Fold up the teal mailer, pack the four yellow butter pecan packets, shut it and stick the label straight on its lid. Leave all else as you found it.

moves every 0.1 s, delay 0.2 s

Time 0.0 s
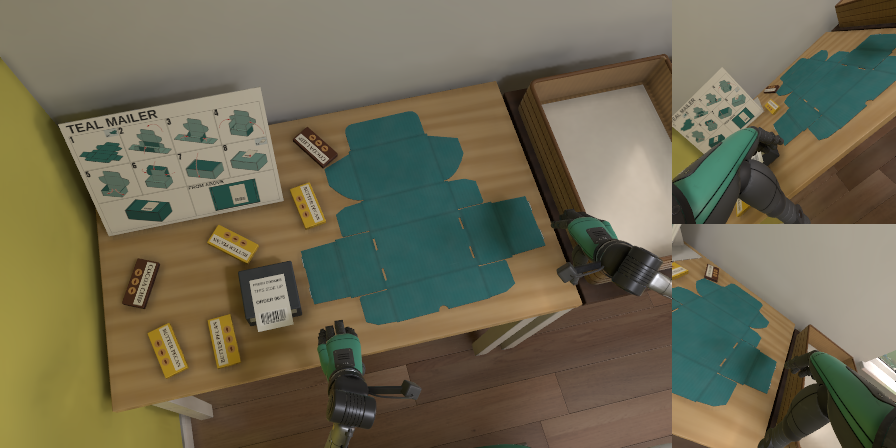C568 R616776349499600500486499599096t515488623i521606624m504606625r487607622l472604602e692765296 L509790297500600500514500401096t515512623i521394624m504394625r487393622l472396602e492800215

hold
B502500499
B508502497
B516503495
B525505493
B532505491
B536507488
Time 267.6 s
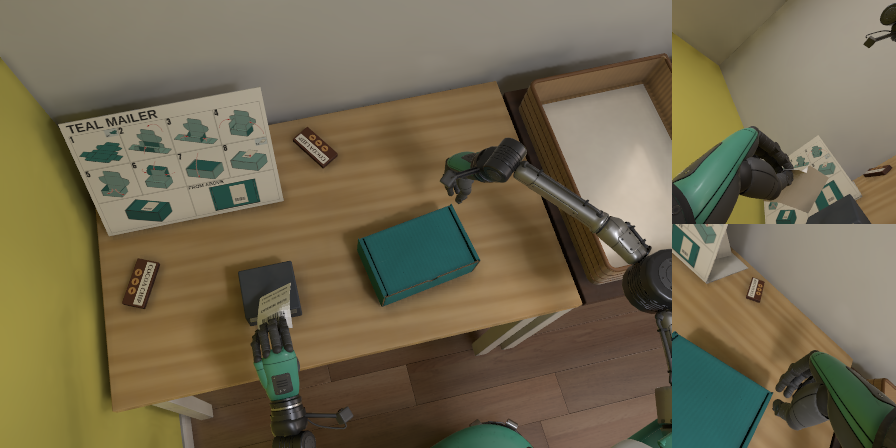C568 R567790386502596471464528589009t515535624i521559625m504559625r488560622l473562609e640742323 L475786313480539590509592462000t515458623i520447625m504449625r487451621l472450610e475759183

L515499511500500502500
L531498522499500504500
L542498528499500505500
L542498528498499506500
L542498527499499506500e503510535
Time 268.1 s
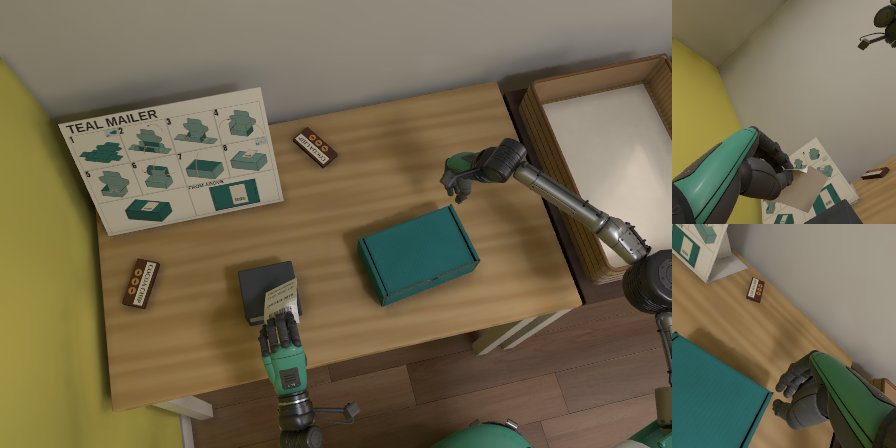C568 R567790385502596471464528589009t515535624i521559625m504559625r488560622l473562609e640742323 L483785319478539589506592461000t515458623i520447625m504449625r487451621l472450610e475762190

L541498527499499506500
L541498527499500505500
L541499527498500505500
L541498526498500504500e512508538
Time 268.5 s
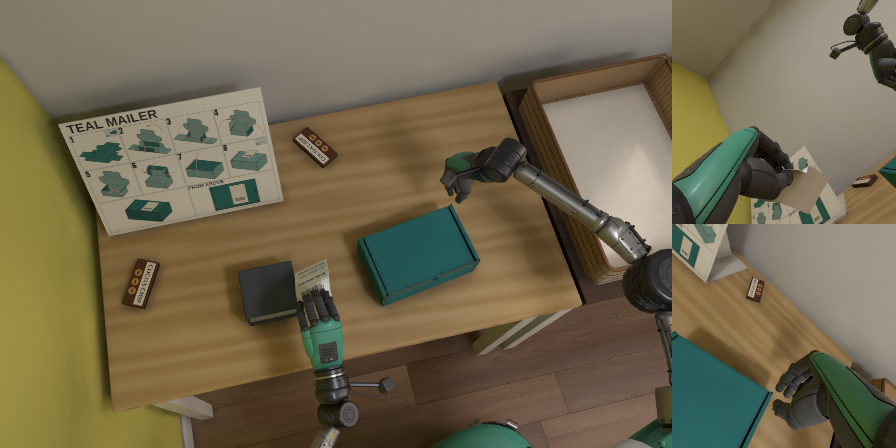C568 R567790386502596471464528589009t515535624i521559625m504559625r488560622l473562609e640742323 L499785330474539588499591459000t515458623i520447625m504449625r487451621l472450610e477767205

L542498525499499504500e514507538
L543499523499499503500e516507538
L544502521498500502500e519509536
L543501520e520509534
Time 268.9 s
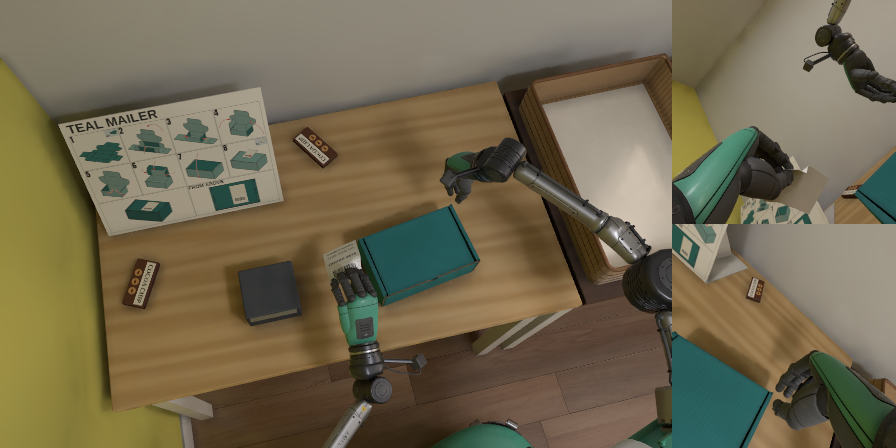C568 R567790386502596471464528589009t515535624i521559625m504559625r488560622l473562609e640742323 L516784341471539587494590457000t515458623i520447625m504449625r487451621l472450610e483770220

L544500520499500500500e523508533
L545502519499500500500e526508533
L545502519498500500500e528507531
L544503518e529507529
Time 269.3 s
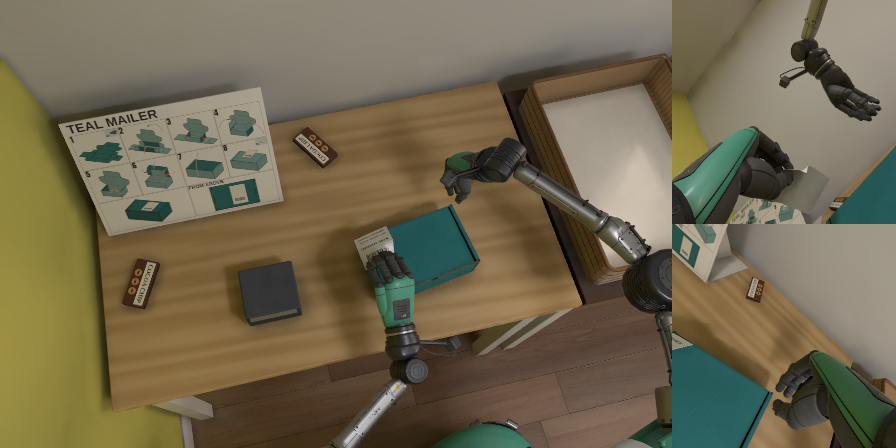C568 R567790386502596471464528589009t515535624i521559625m504559625r488560622l473562609e640742323 L533785349471541586493589455000t515458623i520447625m504449625r487451621l472450610e492774234

L543502517498500499500e530507527
L538506513498500499500e527507522
L531510507497500499500e523506515
L520516499497500499500
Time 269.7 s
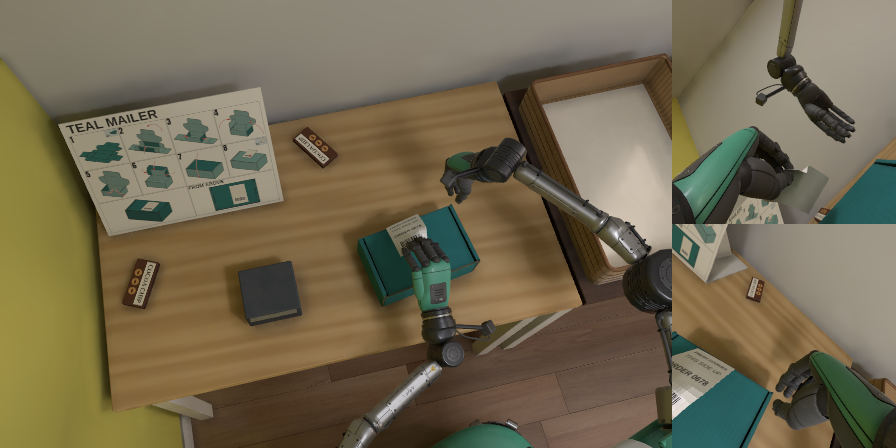C568 R567790386502596471464528589009t515535624i521559625m504559625r488560622l473562609e640742323 L551787356471543585494588453000t515458623i520447625m504449625r487451621l472450610e504777245

L512519493496500499500
L506523491496500499500
L503523492497501499500
L501521495
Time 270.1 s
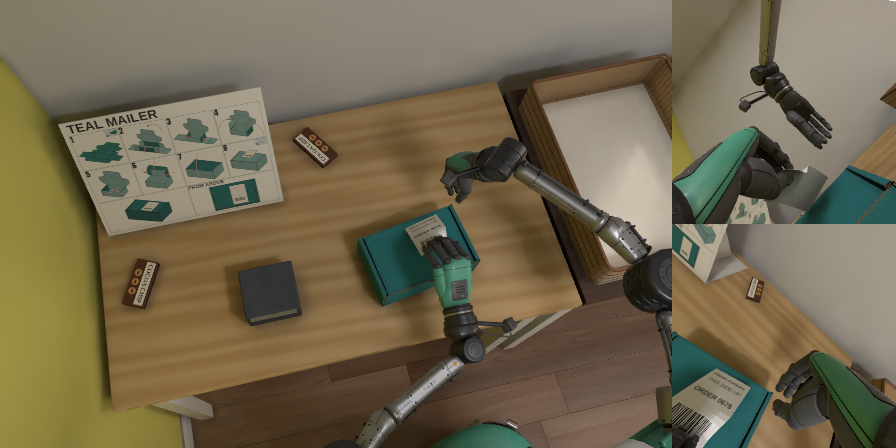C568 R567790386502596471464528589009t515535624i521559625m504559625r488560622l473562609e640742323 L558794356471548583495586449000t515458623i520447625m504449625r487451621l472450610e508780246

L500518496e502505498
L501510498e502502501
hold
hold
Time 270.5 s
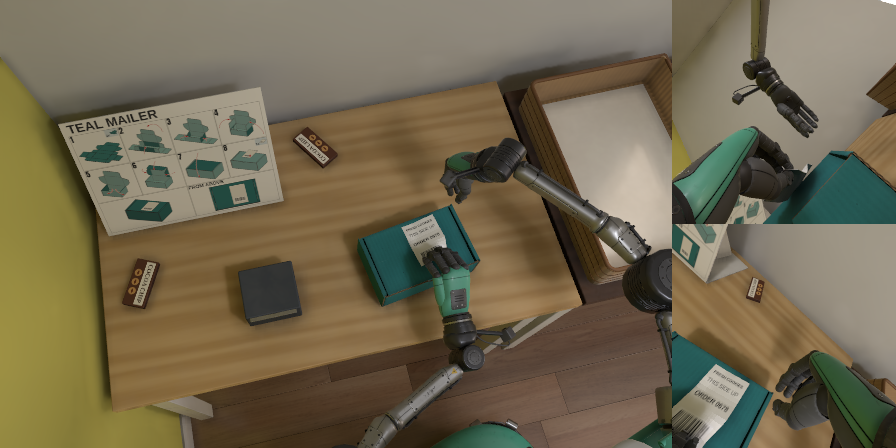C568 R567790386502596471464528589009t515535624i521559625m504559625r488560622l473562609e640742323 L559802354472550582496585447000t515458623i520447625m504449625r487451621l472450610e509782244

hold
hold
R485504488
R470508476
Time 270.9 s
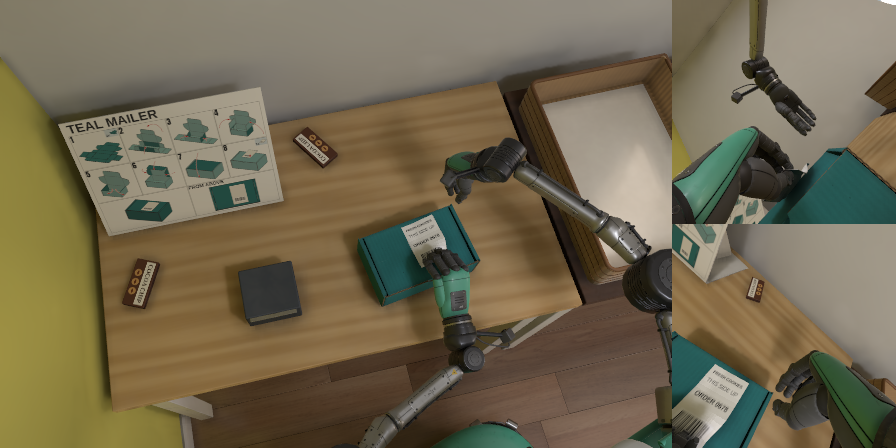C568 R567790386502596471464528589009t515535624i521559625m504559625r488560622l473562609e640742323 L559802354472550582496585447000t515458623i520447625m504449625r487451621l472450610e509782244

R460511468
R463512471
R475521479
R487529488e494509499
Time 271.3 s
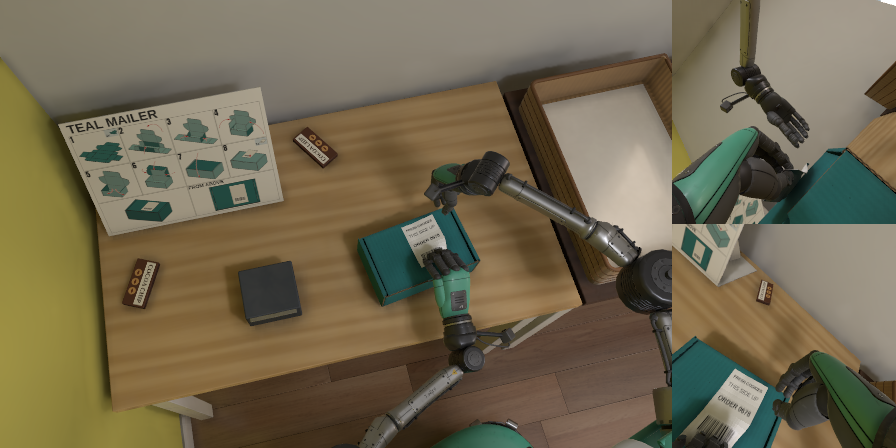C568 R556793377502596471464528589009t515535624i521559625m504559625r488560622l473562609e635744322 L559802354472550582496585447000t515458623i520447625m504449625r487451621l472450610e509782244

R496526496
R498517499
R500511500
R500508499
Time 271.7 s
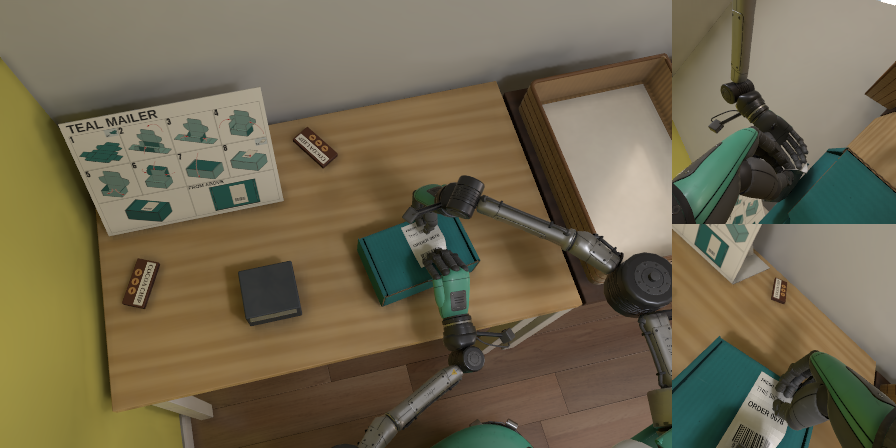C568 R550803372503596471464528589009t515535624i521559625m504559625r488560622l473562609e633747322 L559802354472550582495585447000t515458623i520447625m504449625r487451621l472450610e509782244

R501505499m500501501
R501504499
hold
Ri500502501m500502501
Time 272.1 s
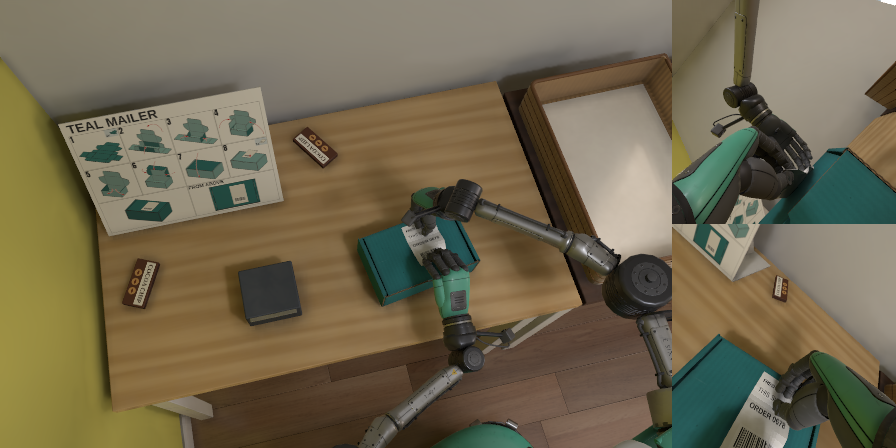C568 R550804372502596472464527589008t515535624i521558625m504558624r488560622l473562609e633748322 L559802354472550582495585447000t515458624i520447625m504449625r487451621l472450610e509782244

Ri500503501 Lt500493498i500505498m501503498r500501500
Ri500504501m500503501 Lt500497499i500503499m500502499
Rm499504502 Lt500500499i499500500m499500500r500499500
Lt500501500i500499500m500499500l500499500
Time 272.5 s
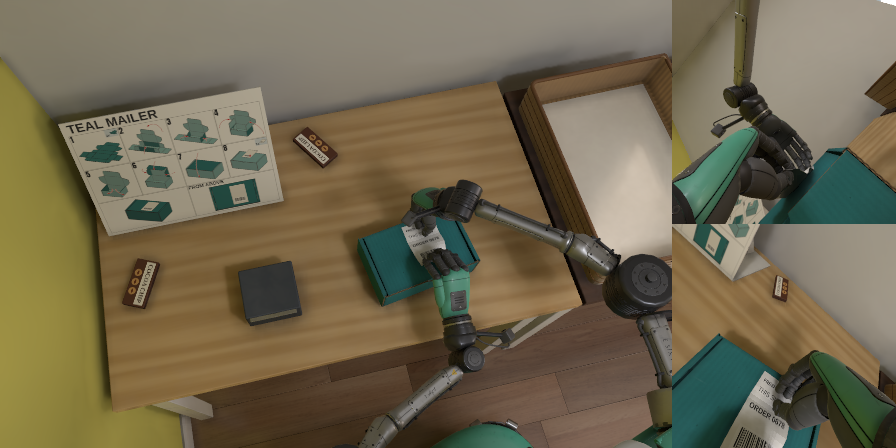C568 R550805372502596472464527589008t515535624i521557625m504558625r488560622l473562609e633748322 L559802354472550582495585447000t515458624i521448625m504448625r487451621l472450610e509782244

Ri501504501 Lt500502500i500498500m500498500r500497500l500498500
Ri501505501m500504502 Lt500502500i500497500m500497500r500497500l500497500
Ri501505502m500505502 Lt500503500i500496500m500497500r500496500l500496500
Lt500507500i500494500m500492500r500491500l500493500
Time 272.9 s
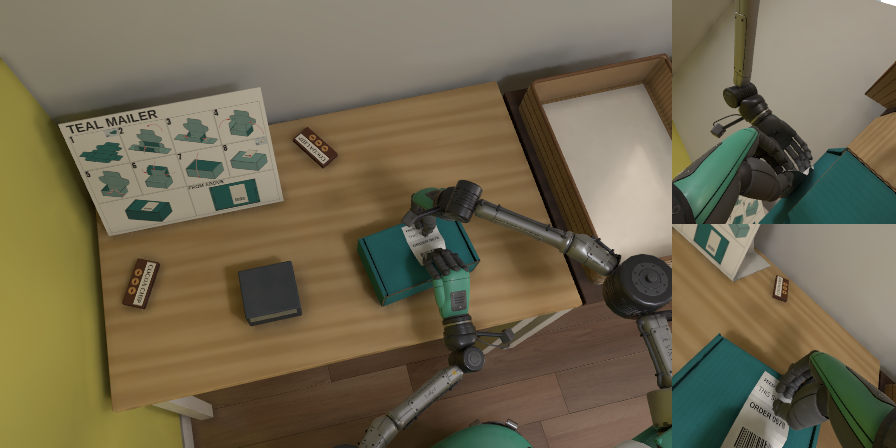C568 R550805372502596472464527589008t515535624i521558625m504558625r488560622l473562609e633748322 L559802354472550582495585447000t515460624i520446625m504447625r487449621l472449610e509782244

Lt500509500r500491500l500490500
Lt500509500l500493500
Ri500505501 Lt499507501i501498501l500494500
Ri500506501m500505502 L501499496t500506500i501494500m500495500r500494500l500492500
